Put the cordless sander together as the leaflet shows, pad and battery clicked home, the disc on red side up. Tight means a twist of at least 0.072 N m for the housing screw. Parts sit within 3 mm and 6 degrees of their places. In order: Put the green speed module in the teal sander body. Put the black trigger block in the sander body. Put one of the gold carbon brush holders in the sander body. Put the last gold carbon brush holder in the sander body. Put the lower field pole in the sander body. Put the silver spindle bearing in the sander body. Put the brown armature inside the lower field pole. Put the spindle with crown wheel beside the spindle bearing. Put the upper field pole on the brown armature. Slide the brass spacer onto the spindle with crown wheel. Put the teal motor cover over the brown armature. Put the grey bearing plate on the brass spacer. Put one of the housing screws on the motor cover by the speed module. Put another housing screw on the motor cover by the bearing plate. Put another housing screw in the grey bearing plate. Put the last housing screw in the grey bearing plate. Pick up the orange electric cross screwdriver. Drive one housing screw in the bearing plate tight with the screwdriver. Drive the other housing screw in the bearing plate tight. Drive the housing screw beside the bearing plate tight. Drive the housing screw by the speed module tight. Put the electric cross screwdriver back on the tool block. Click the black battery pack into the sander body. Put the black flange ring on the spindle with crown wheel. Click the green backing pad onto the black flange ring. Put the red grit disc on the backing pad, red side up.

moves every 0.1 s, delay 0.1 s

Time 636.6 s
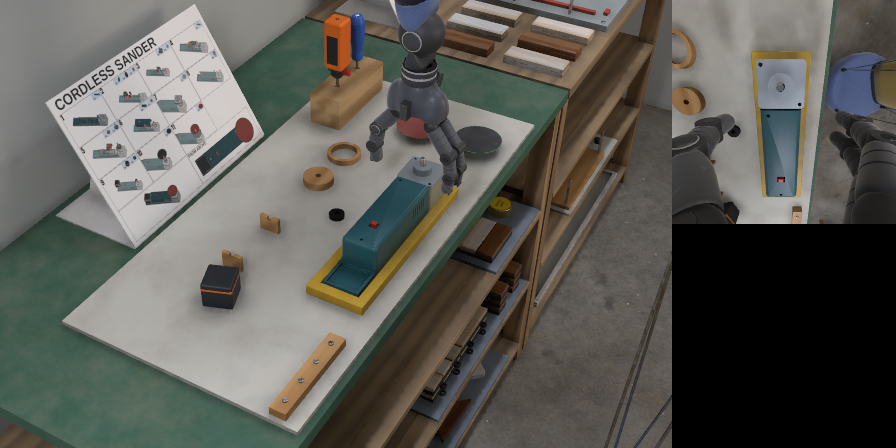C539 R533753605500600499583500444129t500423676i515576678m485574678e578619693

R480498445500511500500t500506500i500489500m500488500e456506463
R479498446500511501500t500507500i500489500m500488500e458508460
R479499446500511501500t500507500i500489500m500488500e461510460
R480499446500512500500t500508500i500489500m500488500e463509459
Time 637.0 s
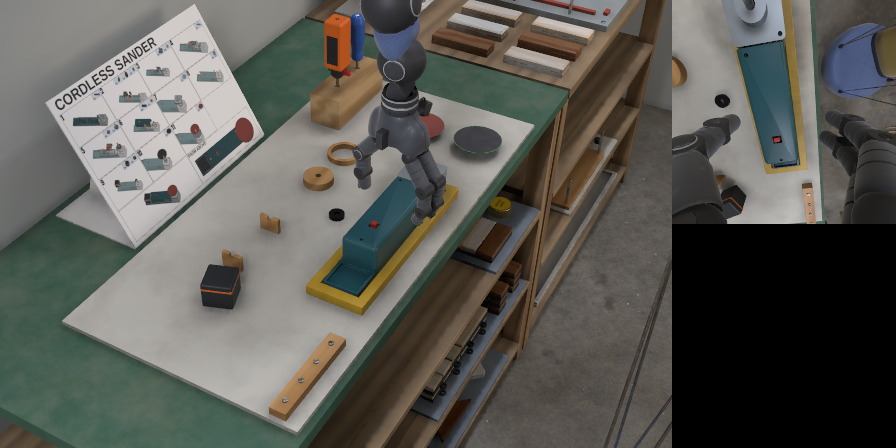C539 R524753583500600500573500432107t500431677i515562678m485559678e559621677

R479498446500512500500t500509500i500489500m500488498e465509457
R479499447500512500500t500509500i500488498m500488493e468509457
R479499445500512500500t500509500i500488493m500488487e470508457
R479498446500512500500t500509500i500488487m500487485e472508455
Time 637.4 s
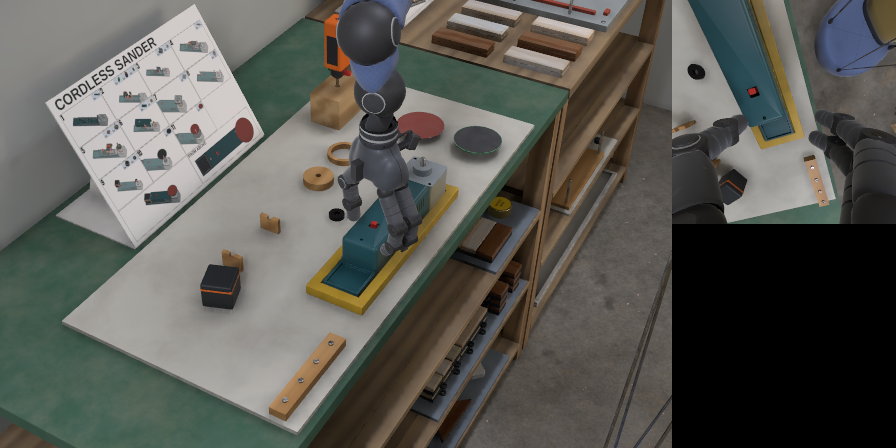C539 R515753561500600500560500420081t500442677i515548677m485543673e543625658

R480499446500511501500t500509499i500488484m500489489e474510453
R479500445500510501500t500511493i500489489m500490495e476508453
R480506447500509501500t500512487i500490494m500491498
R480515451500508501500t500513484i500490499m500487500
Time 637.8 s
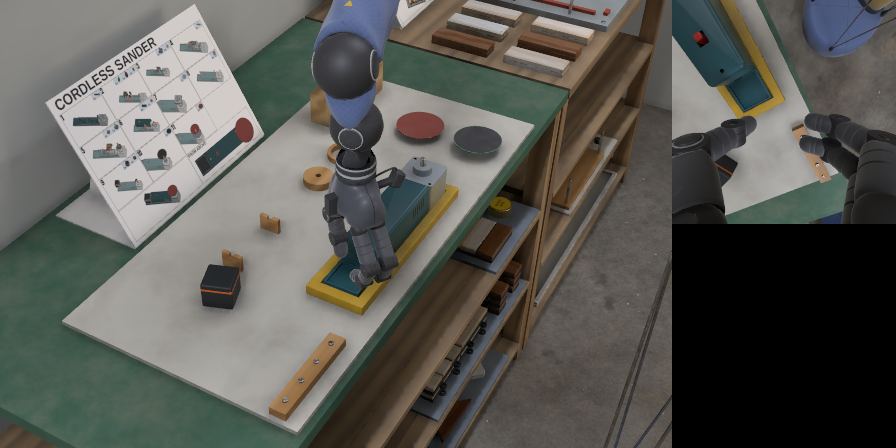C539 R504754536500600500545500411049t500457670i515531660m485528660e529628633

R485530460500506500500t500512489i500488500m500488500
R490542473500504500500t500509494i500488500m500495500
R495543486t500506498i500494499m500495499
R499535494t500505500i500495500e502523492
